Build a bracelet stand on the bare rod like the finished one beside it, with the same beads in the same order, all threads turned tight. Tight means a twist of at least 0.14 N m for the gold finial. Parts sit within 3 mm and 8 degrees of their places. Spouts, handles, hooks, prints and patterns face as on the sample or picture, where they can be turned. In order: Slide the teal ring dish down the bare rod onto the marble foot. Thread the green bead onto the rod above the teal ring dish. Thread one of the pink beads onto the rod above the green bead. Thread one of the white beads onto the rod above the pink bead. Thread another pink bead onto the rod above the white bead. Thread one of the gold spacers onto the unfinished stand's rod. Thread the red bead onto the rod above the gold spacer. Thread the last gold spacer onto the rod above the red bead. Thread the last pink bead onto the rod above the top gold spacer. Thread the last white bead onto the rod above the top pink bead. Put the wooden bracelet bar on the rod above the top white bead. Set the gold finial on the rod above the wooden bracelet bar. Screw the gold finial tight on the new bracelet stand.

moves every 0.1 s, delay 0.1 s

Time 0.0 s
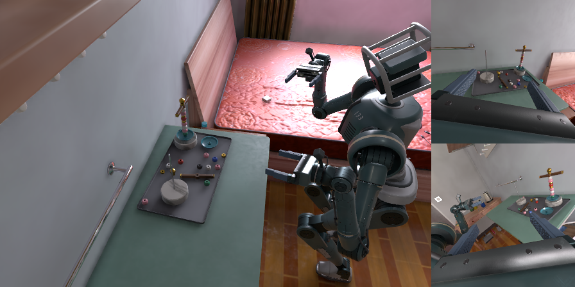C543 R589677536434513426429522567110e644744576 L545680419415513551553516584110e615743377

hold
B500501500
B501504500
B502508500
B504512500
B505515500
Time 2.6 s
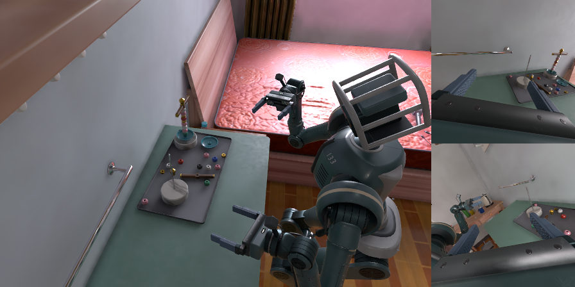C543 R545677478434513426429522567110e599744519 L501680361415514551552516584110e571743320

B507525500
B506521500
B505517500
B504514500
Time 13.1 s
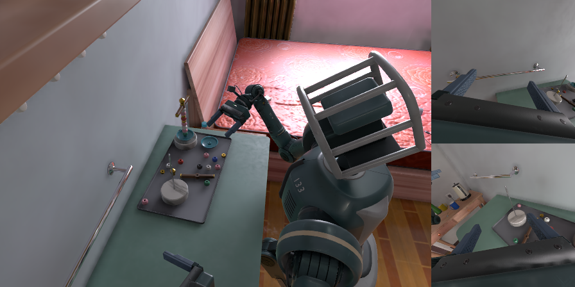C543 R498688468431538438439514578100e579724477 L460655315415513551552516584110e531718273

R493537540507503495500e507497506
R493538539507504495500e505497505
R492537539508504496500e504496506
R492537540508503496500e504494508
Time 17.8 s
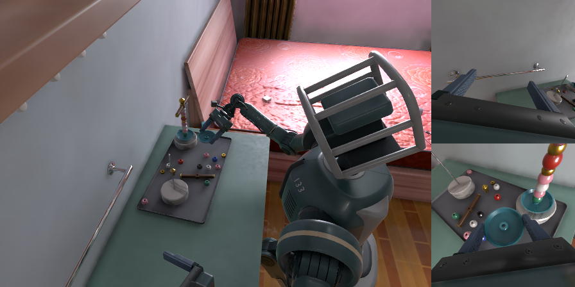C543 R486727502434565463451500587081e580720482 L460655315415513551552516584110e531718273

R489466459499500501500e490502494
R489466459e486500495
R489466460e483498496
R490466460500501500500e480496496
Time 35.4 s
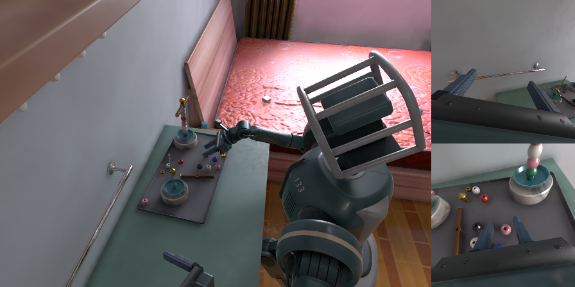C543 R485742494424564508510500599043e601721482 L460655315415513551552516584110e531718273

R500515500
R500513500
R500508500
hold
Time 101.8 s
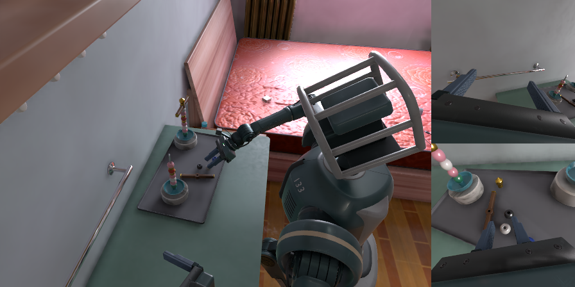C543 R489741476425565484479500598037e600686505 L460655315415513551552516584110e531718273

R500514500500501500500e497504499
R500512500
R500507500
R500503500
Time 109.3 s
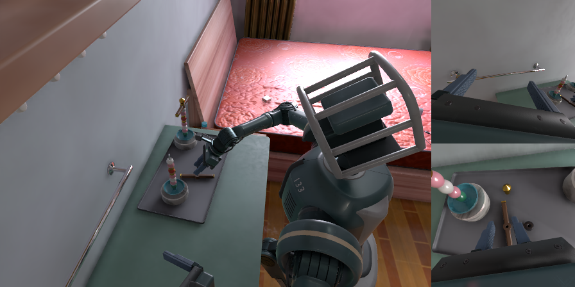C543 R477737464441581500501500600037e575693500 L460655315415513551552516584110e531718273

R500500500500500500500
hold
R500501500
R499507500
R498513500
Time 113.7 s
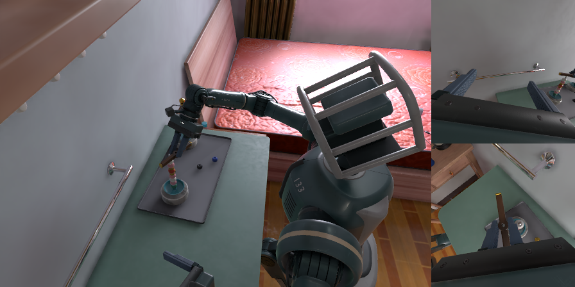C543 R462684434463581454422500563021e543673489 L460655315415513551552516584110e531718273

R487503512
R483505514
R484505513
R490503508
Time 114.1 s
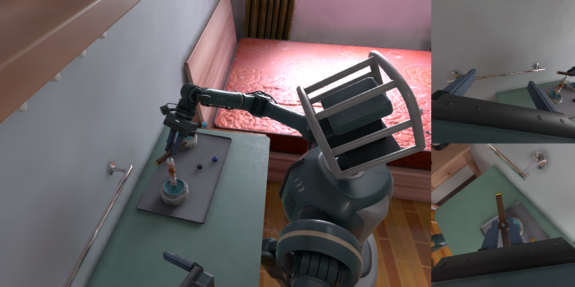C543 R457686438463581454422500563021e542673488 L460655315415513551552516584110e531718273

R496501503
hold
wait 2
R500501500
R500502500500500499500
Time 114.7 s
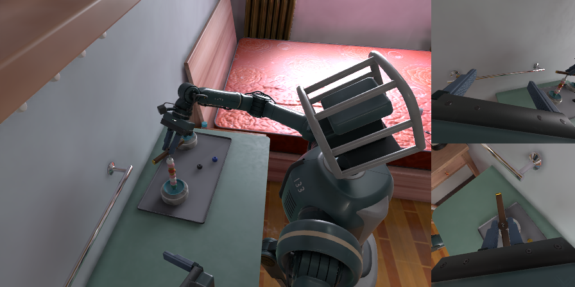C543 R455686440463581454422500563021e541673487 L460655315415513551552516584110e531718273

R500504500
R500505500
R500506500
R500505500
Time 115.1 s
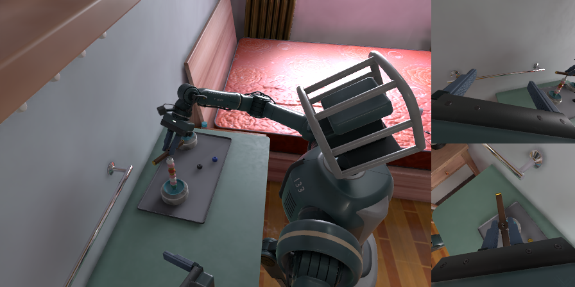C543 R455688440463581454422500563021e541673487 L460655315415513551552516584110e531718273

R500505500
R500505500
R500505501
R500504501
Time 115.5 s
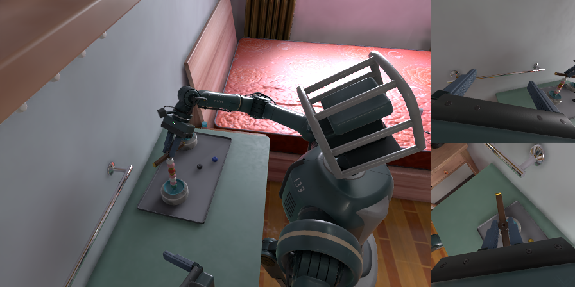C543 R455690440463581454422500563021e541674487 L460655315415513551552516584110e531718273

hold
hold
hold
R501503500
R501505500
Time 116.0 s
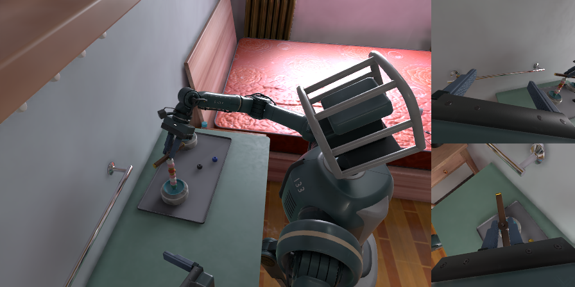C543 R455691440463581454422500563021e541675488 L460655315415513551552516584110e531718273

R500506500
R500506500500500501516
R500504500
hold
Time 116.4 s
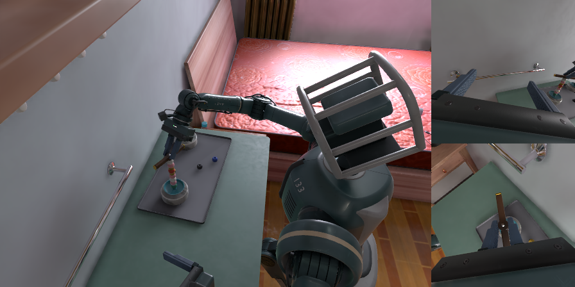C543 R455693440463581454423500563022e542676488 L460655315415513551552516584110e531718273

hold
hold
hold
R500498500 L500498500
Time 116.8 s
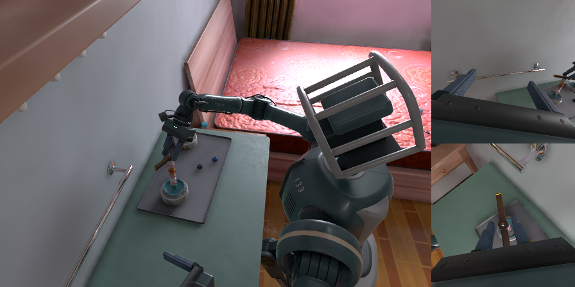C543 R455694440462581454423500563037e542677488 L460655315415513551552516584110e531718273

R500491500e499491499 L500491500e500491499
R500482500e499482499 L500482500e500482500
R500475500e499475500 L500475500e499476500
R500475500e499475500 L500475500e498475499
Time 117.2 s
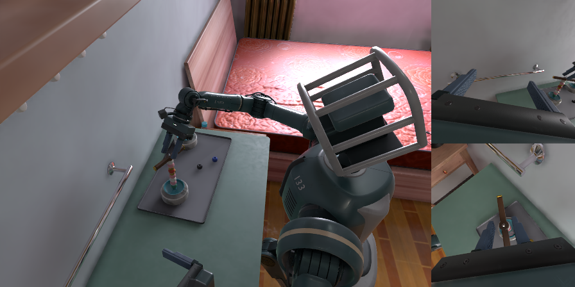C543 R455690440462581454423500563037e542673488 L460651315415513551552516584110e531714273

R500476500e499477500 L500476500e499476498
R500481500e500480500 L500481500e502481501
R500490500e500487500 L500489500e503489503
hold
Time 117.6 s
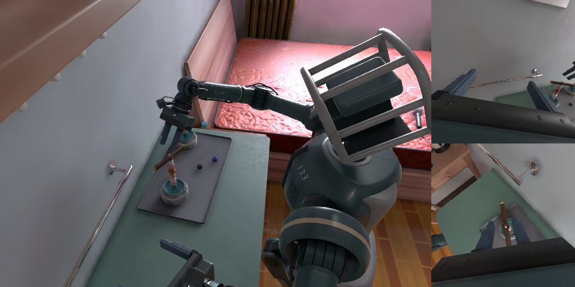C543 R455680440462581454423500563037e542663488 L460641315415513551552516584110e531705273

R500500500 L500500500
R500498500 L500498500
R500496500e499496500 L500496500e500497500
R500495500 L500496500e501496501
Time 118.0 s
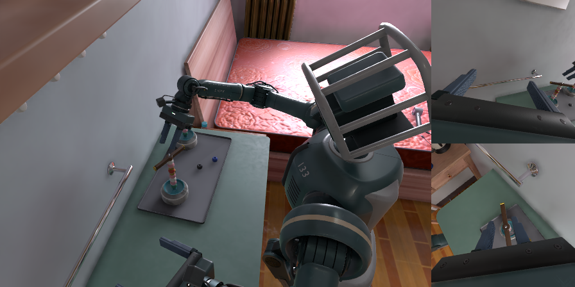C543 R455679440462581454423500563037e542662488 L460640315415513551552516584110e531704273

R500496500 L500496500e501496501
R501496500 L500496500e500496500
R500495500 L500496500e500495500
R500495500 L500495500e500495500
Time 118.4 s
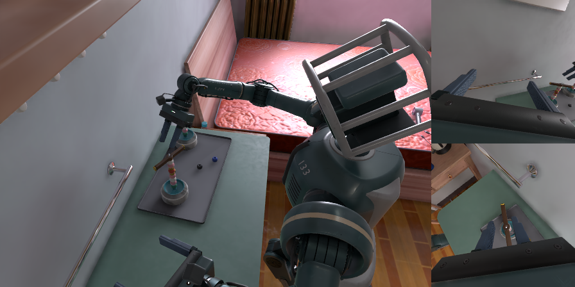C543 R455678440462581454423500563037e542660488 L460639315415513551552516584110e531702273

R500495500 L500495500e500495500
R500495500 L500495500e500495500
R500496500 L500496500e500496500
R500496500 L500496500e500496500
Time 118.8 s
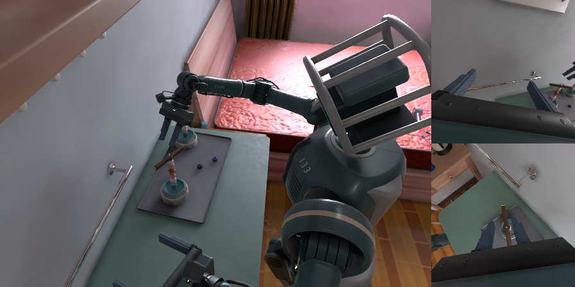C543 R455675440462581454423500563037e542658488 L460637315415513551552516584110e531700273

R500497500 L500497500
R500498500 L500498500
R500498500 L500499500
L500499500
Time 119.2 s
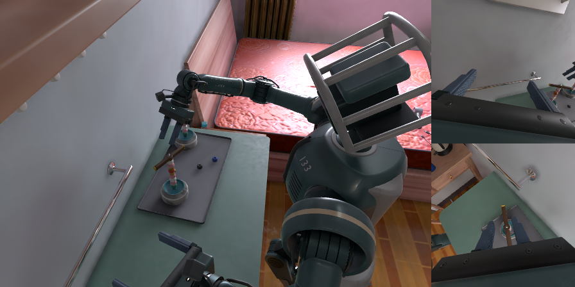C543 R455674440462581454423500563037e542657488 L460636315415513551552516584110e531699273

hold
hold
R498506507500501500505
R496513515500502500500
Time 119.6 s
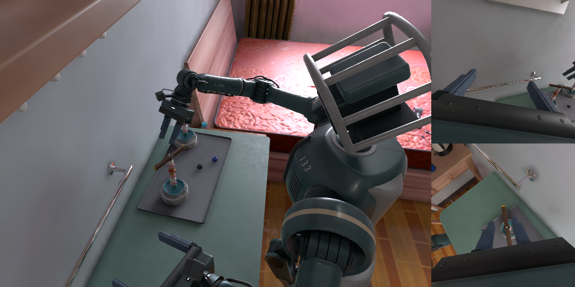C543 R455674440462581454423500563037e542657488 L460635315415513551552516584110e531698273

R493523526500504499500
R491529533500505499500
R490533538500506500500
R490533539500506500500
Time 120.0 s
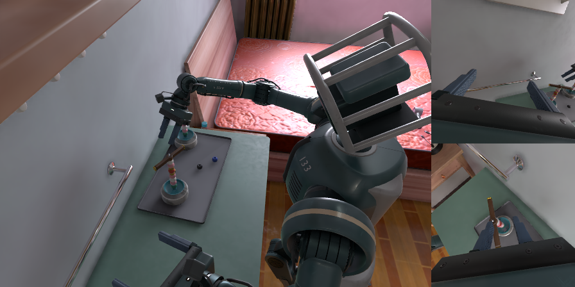C543 R452684451461581457426500568042e544660489 L460635315415513551552516584110e531698273

R491536537500507500500
R491539533500509500500
R493544525500511500500
R494548517500513500500
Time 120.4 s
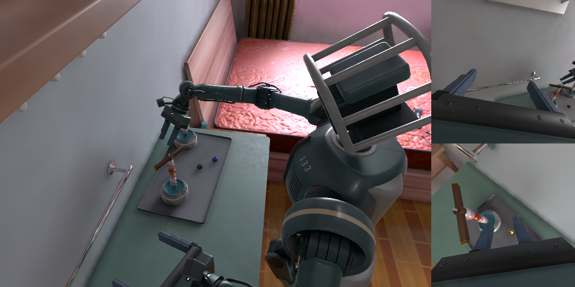C543 R449699466456581461434500576042e547665490 L460635315415513551552516584110e531698273

R497551509500514500500
R499551504500514500500
R503551500500511500500
R506548498500508500500
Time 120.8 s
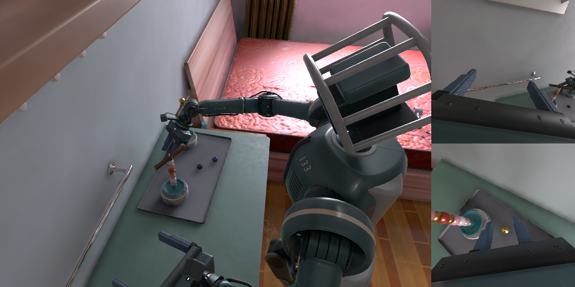C543 R448720470449581470450501587042e551673489 L460635315415513551552516584110e531698273

R507538497
R506525497500502500500
R504512498
hold
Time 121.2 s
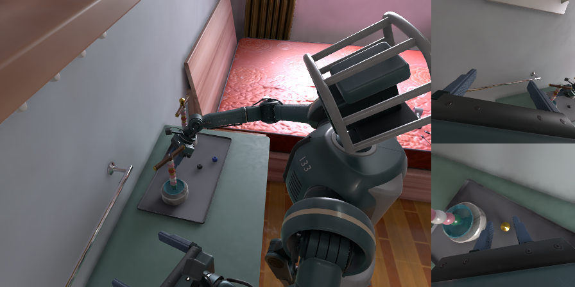C543 R450735469448581473455501589042e553680487 L460635315415513551552516584110e531698273

hold
hold
R499507500
R498514501501500501500
R499517501
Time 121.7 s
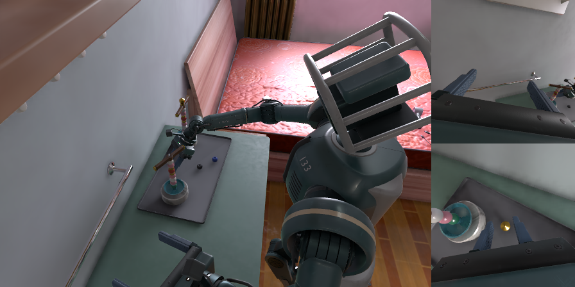C543 R450737469448581473455500589042e554681487 L460635315415513551552516584110e531698273

R500515500
R500514500
R500512500
R500507500
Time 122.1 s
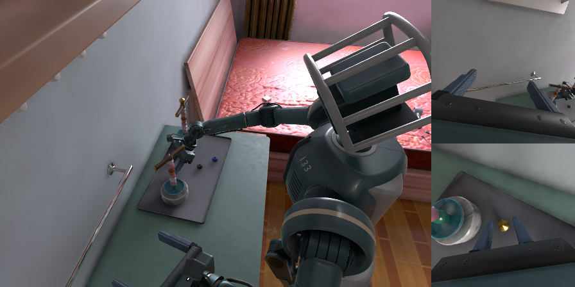C543 R450743469447581474455499589042e553683484 L460635315415513551552516584110e531698273

hold
hold
R500500500500500500460
R500500500500500500460
R500500500500500500460
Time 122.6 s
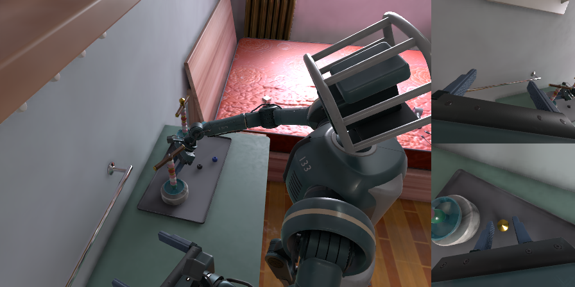C543 R450744469447581474455499589036e553684484 L460635315415513551552516584110e531698273

hold
hold
hold
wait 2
R500490500
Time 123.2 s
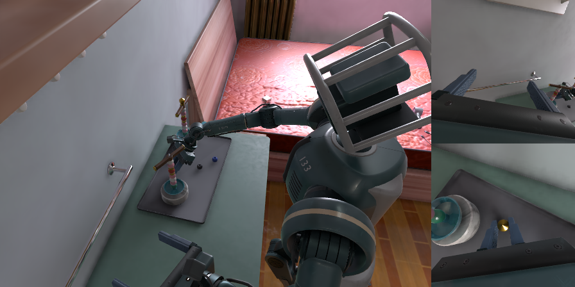C543 R450744469447581474455499589023e553684484 L460635315415513551552516584110e531698273

R500479501
R498465502
R498458503
R497451505
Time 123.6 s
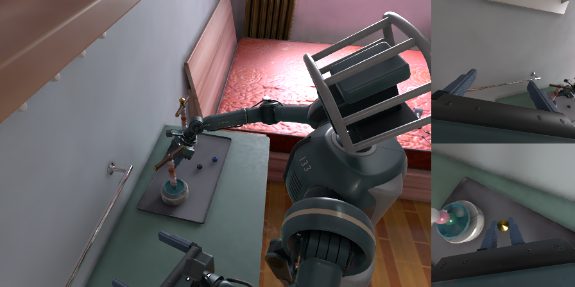C543 R450734470447581474455499589023e554681486 L460635315415513551552516584110e531698273

R496447507
R495444508500499500500
R495445508
R495445507500499500500
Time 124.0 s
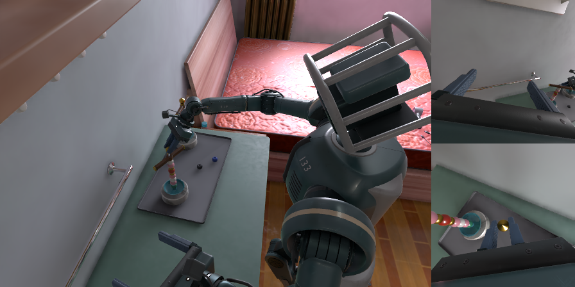C543 R448712472447581474455499589023e553672491 L460635315415513551552516584110e531698273

R496445507
R496445507500499500500
R497447504
R505456489500499500500
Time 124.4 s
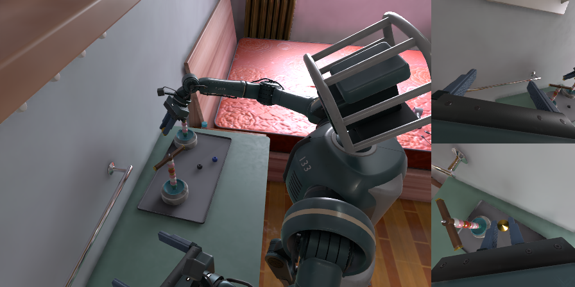C543 R447689475448581473454499589023e550662493 L460635315415513551552516584110e531698273

R514467473
R521484460500499500500
R524497454
R525505451
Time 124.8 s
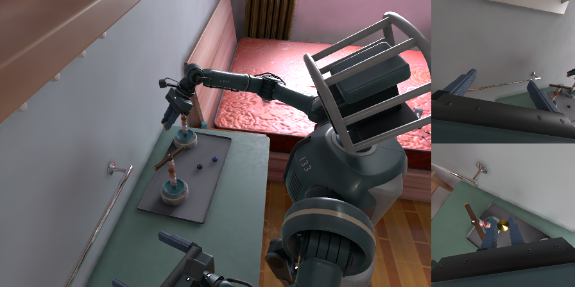C543 R453678463448581473453499588023e550657494 L460635315415513551552516584110e531698273

R524505454
R517507463
R509509475
R503506487
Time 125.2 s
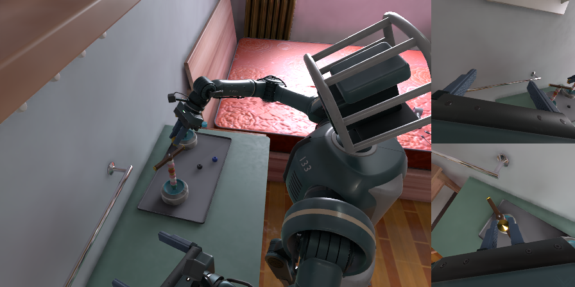C543 R460680446448581472453500588023e552660495 L460635315415513551552516584110e531698273

hold
R500500499500499500500
hold
hold
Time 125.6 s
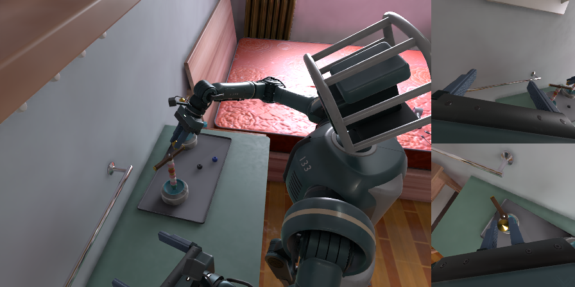C543 R461682443448581472452500588023e552661494 L460635315415513551552516584110e531698273

R492500496
R485501492
R484505491
R488507494
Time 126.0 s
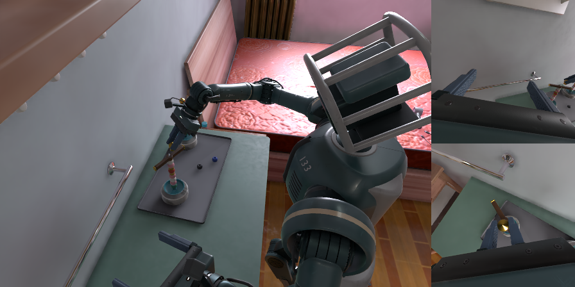C543 R457682441449581472452500588023e549661492 L460635315415513551552516584110e531698273

R493505497
hold
hold
hold
R501501501
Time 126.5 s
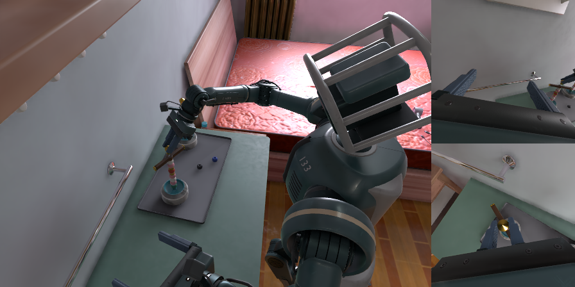C543 R454684440448581472452500588023e546661490 L460635315415513551552516584110e531698273

R500503500
R500504500
R500504500
R500504500
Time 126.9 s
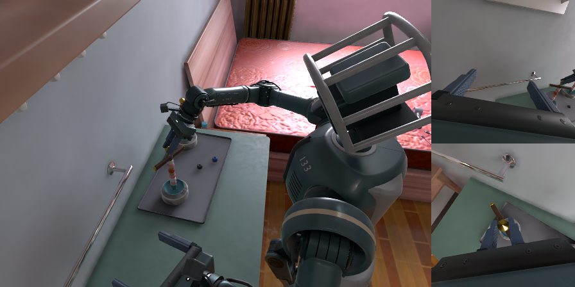C543 R454685440448581472452500588023e546662490 L460635315415513551552516584110e531698273

R500504500
R500504500
R500504500
R500504500
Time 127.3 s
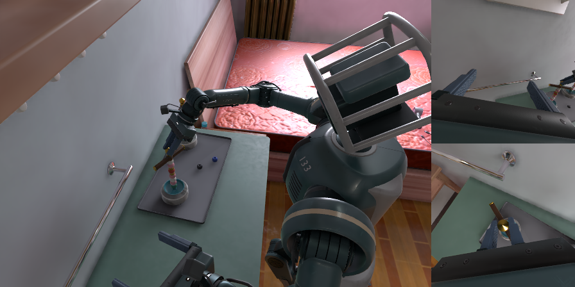C543 R454687440448581472452499588023e547663490 L460635315415513551552516584110e531698273

R500506500
R500500500
hold
hold
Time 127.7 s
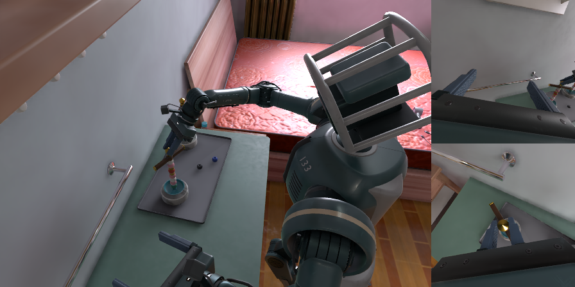C543 R454687440448581472452499588023e547663490 L461635315415513551552516584110e531698273

hold
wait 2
R500500500500500500522
hold
hold
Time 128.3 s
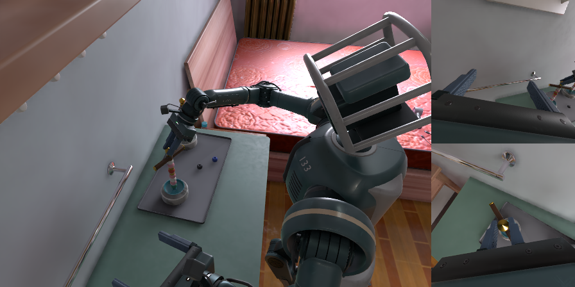C543 R454687440448581472452499588027e547663490 L460635315415513551552516584110e531698273

hold
hold
hold
R500500500500500499500
R500501500502500496500
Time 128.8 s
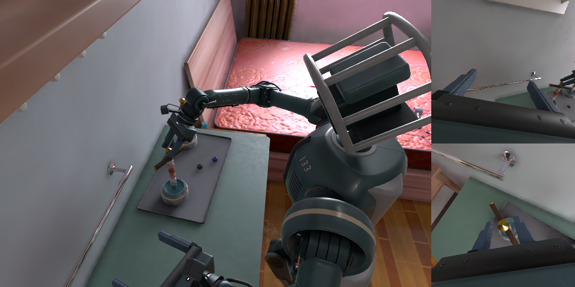C543 R454687440448581472452500588045e547663490 L460635315415513551552516584110e531698273

R500502500504500493500
R500503500506500489500
R500502500508500486500
R501502500509500485500
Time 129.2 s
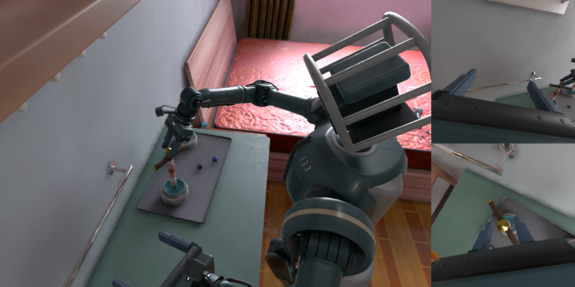C543 R454688440459588477452500588045e543660488 L460635315415513551552516584110e531698273

R501502500509500485500
R502503501508500485500
R501502501508500485500
R501502501509499485500
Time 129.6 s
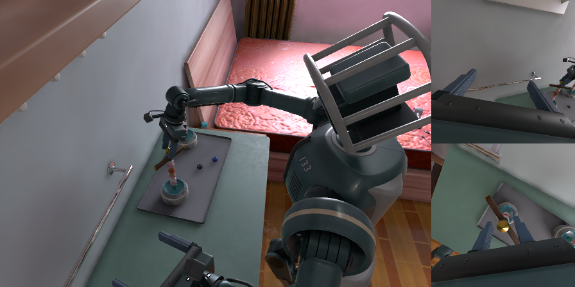C543 R455688441479597488452500588045e534654480 L460635315415513551552516584110e531698273

R501501500509499486500
R501501500507500488500
R501500501505496492500
R501500501503478496500
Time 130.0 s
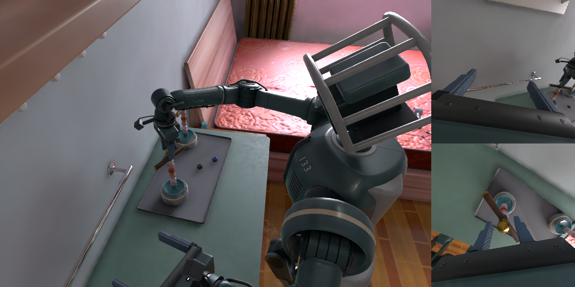C543 R455689441498600499452500587045e526648470 L460635315415513551552516584110e531698273

R500500500501459499500
R500500500500450501500
R500500500500448501500
R500500500500448500500
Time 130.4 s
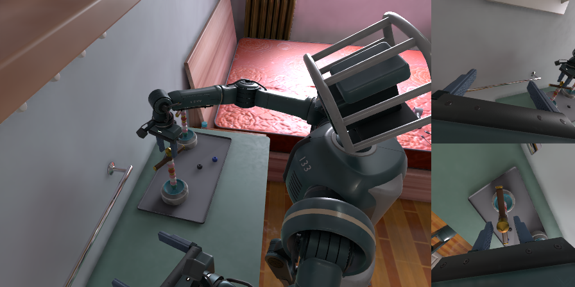C543 R456688441500600500412500548045e525647468 L460635315415513551552516584110e531698273

R500500499499448500500
R500500500499448501500
R500500501499448501500
R500500500500448500500
